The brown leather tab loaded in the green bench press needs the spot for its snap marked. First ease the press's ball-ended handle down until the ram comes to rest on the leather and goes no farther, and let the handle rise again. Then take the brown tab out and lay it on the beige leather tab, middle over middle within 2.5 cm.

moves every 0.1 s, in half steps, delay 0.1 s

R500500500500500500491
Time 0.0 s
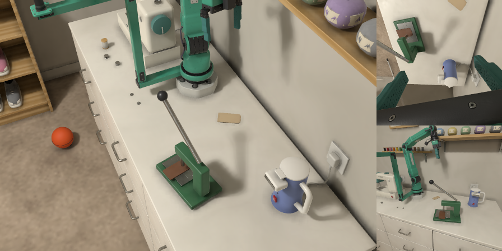C548 R525693520506597479579509561110

R487508489496498501500
R466520475487494502485
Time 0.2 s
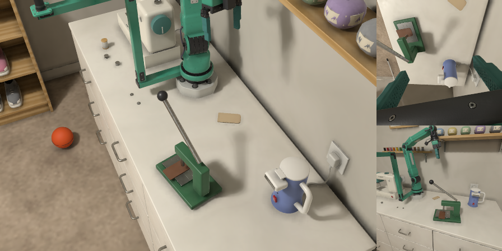C548 R525693520506597478579509561101

R440536456477490505500
R418550441470486509491
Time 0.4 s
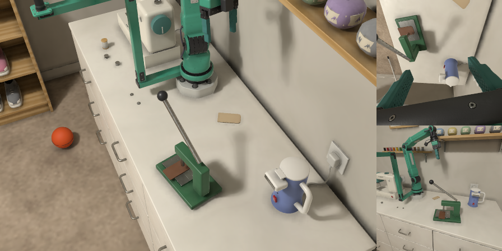C548 R522695518506597475578511562092

R402560431466484514500
R393564428464482520491
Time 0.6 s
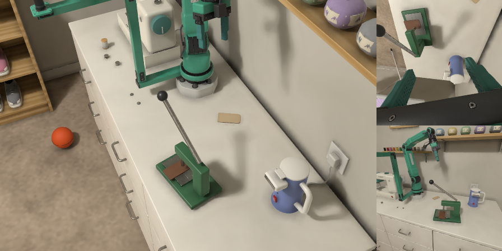C548 R516699513505594467575518564083

R388564425467482525500
R388566423470482528491
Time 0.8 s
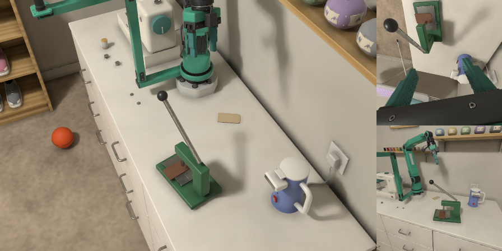C548 R510703509502592461572526565074

R386566428474484530500
R386564443475484532500
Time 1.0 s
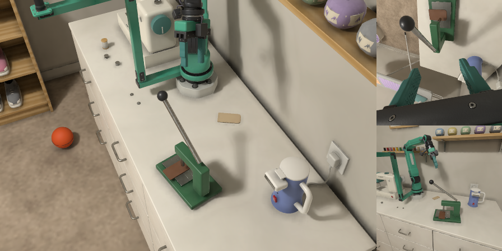C548 R499709502497587452565539566065

R394560464477488533500
R408554486481492527500
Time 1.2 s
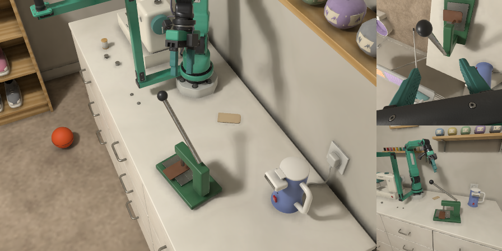C548 R491715497492584446558548566065

R433540500485496520500
R461524504
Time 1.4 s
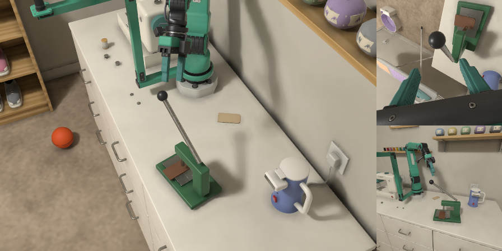C548 R484719496487580441553556564065

hold
hold
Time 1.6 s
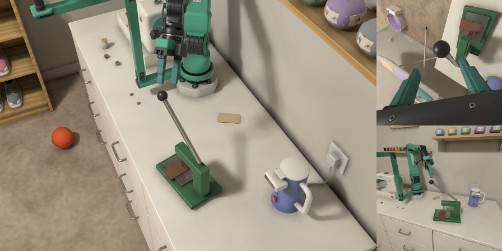C548 R481721496485578439551559563065

R496502501
hold
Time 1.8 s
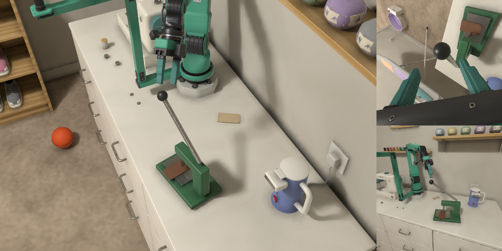C548 R481721496484578439550559563065

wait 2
R494516492497500501500
R490530486495500503500
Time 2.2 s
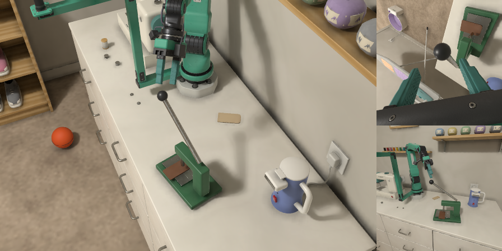C548 R481721496484578439550559563065

R485544481492500504500
R486550479491500503495
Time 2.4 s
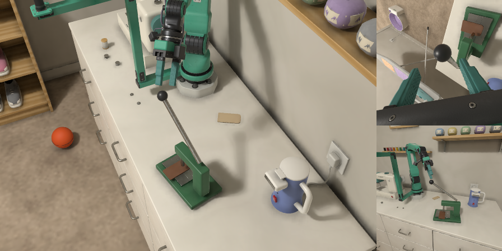C548 R480723495484577438550560562065

R486546479491500503500
R486542483492500504494
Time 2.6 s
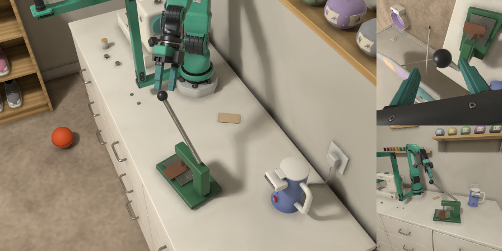C548 R479727494483575437549562561061

R490532486493500502500
R493524489495500503500
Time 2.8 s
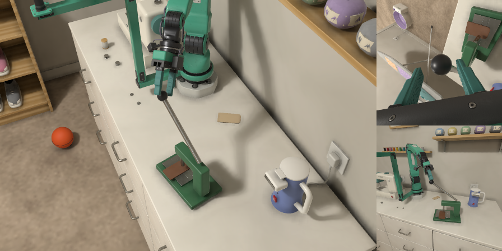C548 R478730492482574435549564559055

R495516494
hold
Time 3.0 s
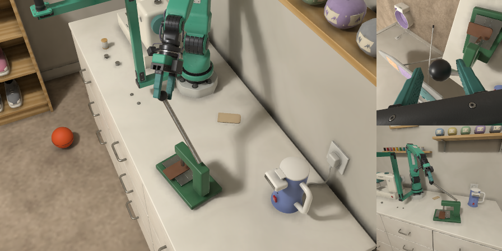C548 R477732491481572434549566558055

hold
R498500499500500500460
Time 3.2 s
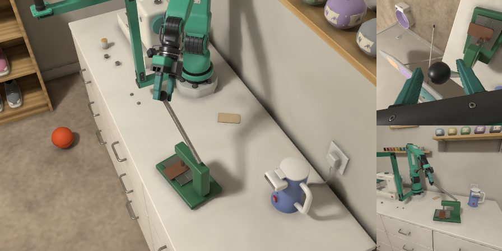C548 R477733491481572433548566558055

R500500500500500500460
R500500500500500500460
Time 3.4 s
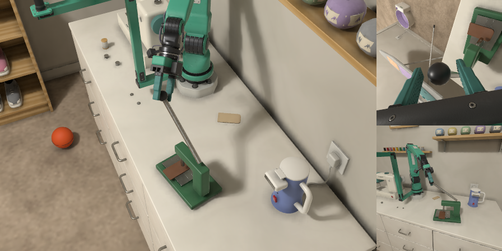C548 R477733491481572433548566558055

R500500500500500500460
R500500500500500500490
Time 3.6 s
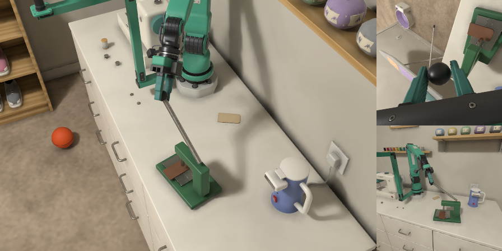C548 R477733491481572433548566558034

R500500500500500500490
R500502500500502500490
R496512505501504498500
R489524513499508496500
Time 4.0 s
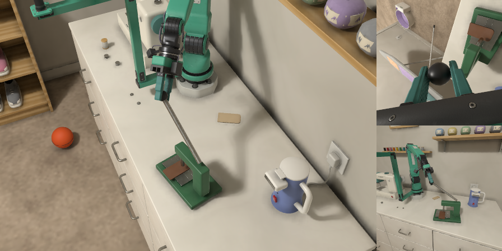C548 R477733491481572433548566558034

R485540520501514492500
R481552526503516490500
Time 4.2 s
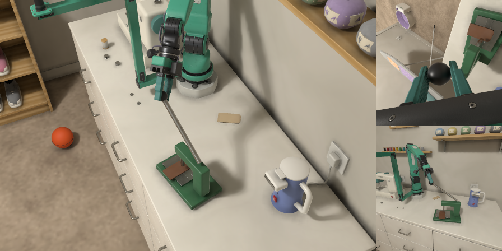C548 R476735492480572433549566556034

R481562527504518489500
R481570527504520487500
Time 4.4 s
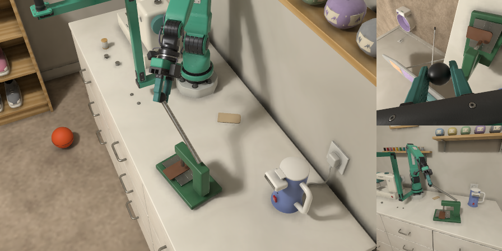C548 R475738493479572434553565554034

R481576526504520487500
R482580524504520487500
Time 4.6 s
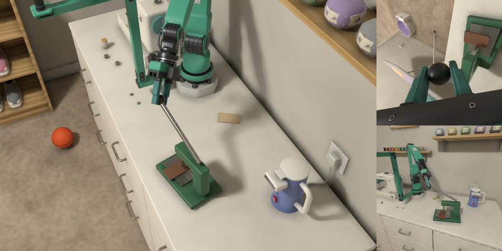C548 R473743496478573435558563551033

R485580520504518489500
R488578517504516489500
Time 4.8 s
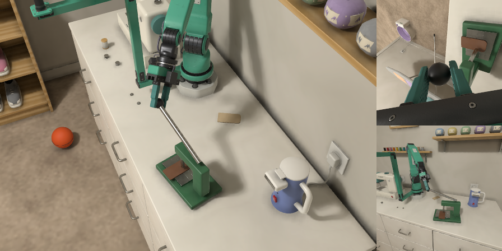C548 R472749498477574437563561548033

R492572512504514489500
R495564509503512490500
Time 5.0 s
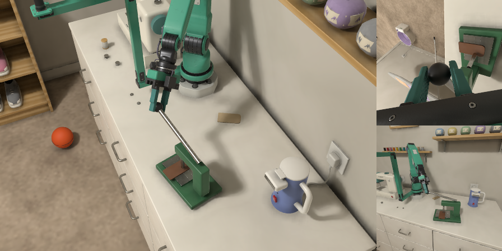C548 R470755499477574438567559545033

R496554507504508493500
R498544506504506493500
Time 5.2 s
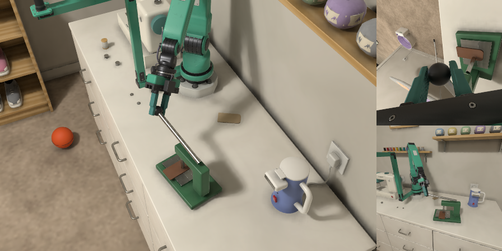C548 R470760500476575439571557542033

R499530504
hold
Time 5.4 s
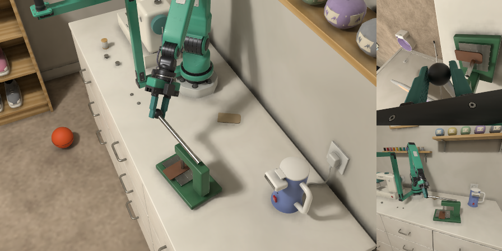C548 R470764500476576439572556541033

hold
hold
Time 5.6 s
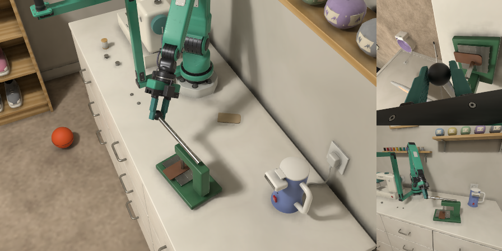C548 R470765500476576439573555540033

hold
R500508500
R500512500
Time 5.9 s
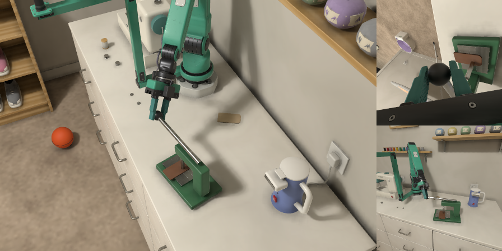C548 R469765500476576440573555540033

R500514500503500499500
R500516500503500499500
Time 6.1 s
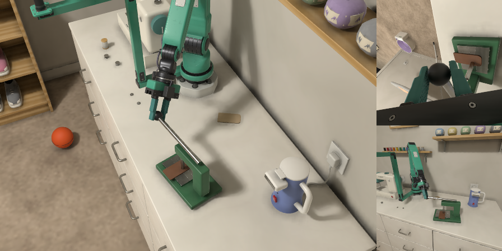C548 R469766500476576440574555540033

R500516500503500499500
R500516500503500499500
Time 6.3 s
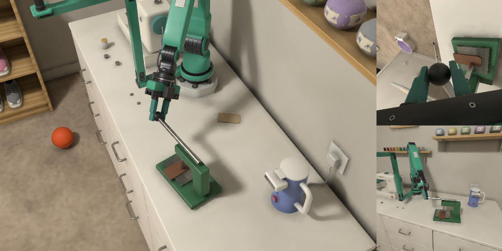C548 R469767500476576440574554540033

R500516500503500497500
R502516501
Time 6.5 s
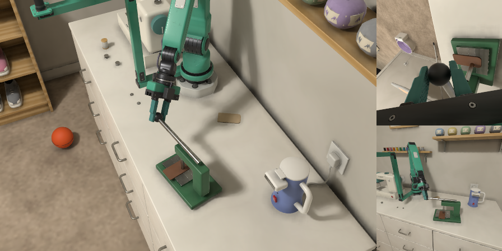C548 R469768501476576440574554539033

R502514501
R502512501503500499500
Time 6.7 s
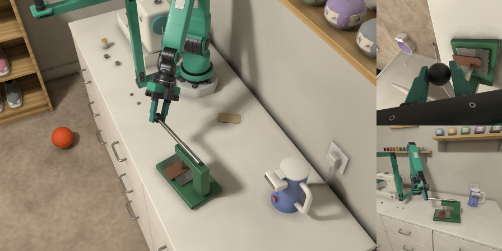C548 R469769501476576440575554539033

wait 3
R502496501504498501500
R503478499503494503500
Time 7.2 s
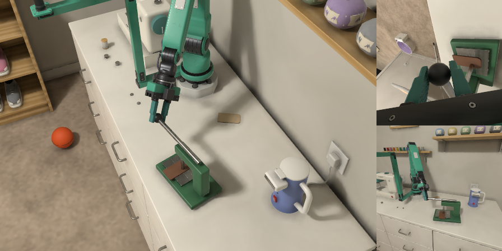C548 R469769501476576440575554539033

R503458497502490507500
R506440495501488509500
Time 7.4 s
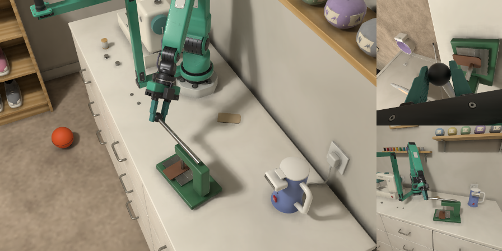C548 R469767500476577440574554540033

R507426490500484513500
R511416485498482514500
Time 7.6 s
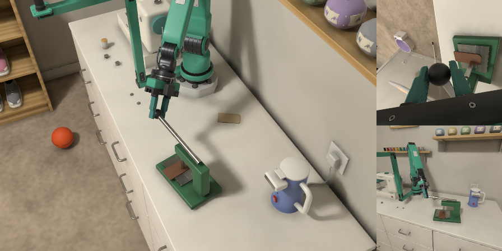C548 R470762500477577440571555543033

R515412480498480514500
R519412474497478516500
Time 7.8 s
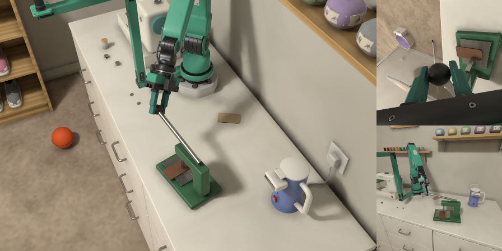C548 R470756499477576439567557547033

R519418473496478513500
R520426471496480513500
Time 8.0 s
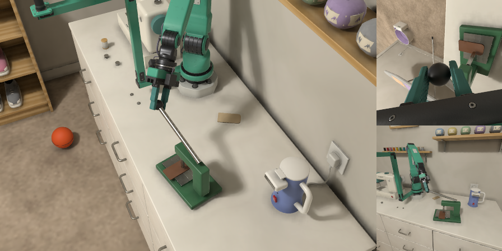C548 R472749497478575438562560550034

R519436473496482511500
R517446474496484511500
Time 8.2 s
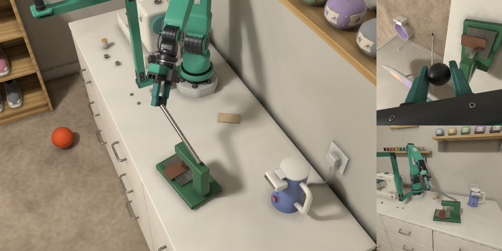C548 R473743495479575437558562553033

R515456478495486509500
R512466481496488507532
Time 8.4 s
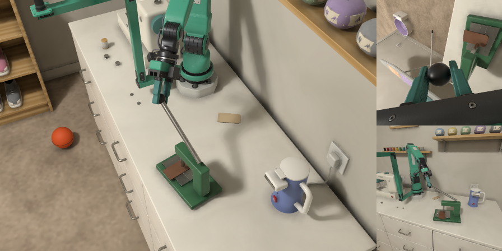C548 R474739493480574436554563556033

R508478488
hold
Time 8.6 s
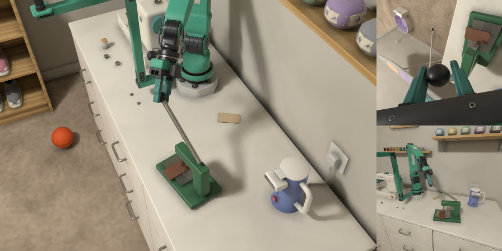C548 R476737492481573435551564557048

hold
R501496498
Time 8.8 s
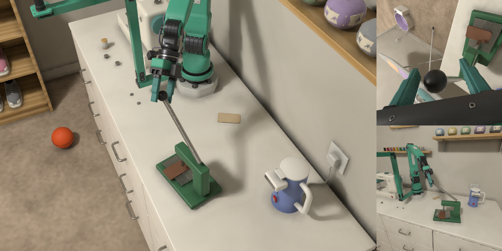C548 R476736492481573434550565557065

hold
hold
R476518503504492514540
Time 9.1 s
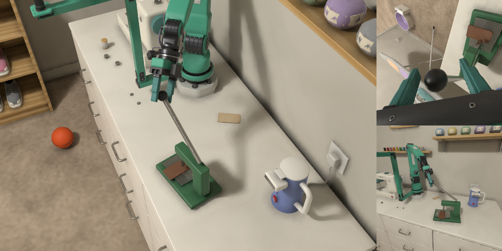C548 R476736491481572434550565557065

R450540507508484528540
R420568513515472545540
